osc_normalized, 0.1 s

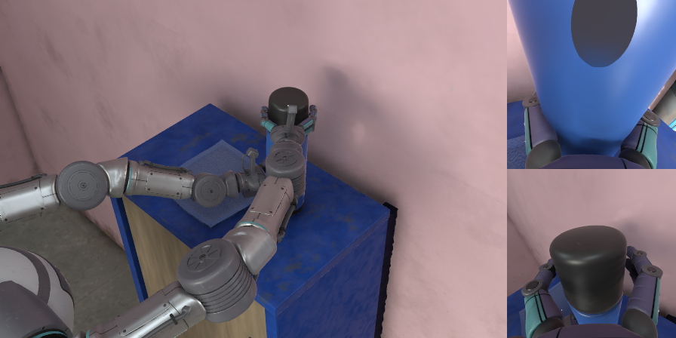R 579 -65 1412, 74 67 -5, 66 -75 -7, 71, tips 0 -42 96, 8 41 97, -8 41 97. L 590 -60 1263, 92 -39 -10, -39 -92 -1, 62, tips 0 37 96, 8 -36 97, -8 -37 96. Camera -72 -696 2088, 50 56 -66, 71 -70 -6

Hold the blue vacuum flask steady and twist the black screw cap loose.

[0.000, 0.000, 0.000, -0.012, 0.023, -0.235, -0.87, 0.000, -0.014, 0.006, 0.000, 0.000, 0.000, 0.000, 0.008, 0.000, 0.000, 0.000, 0.000, 0.000, 0.000, 0.000, -0.14, 0.000, 0.000, 0.000, 0.000, 0.000, 0.000, 0.000, 0.000, 0.000]
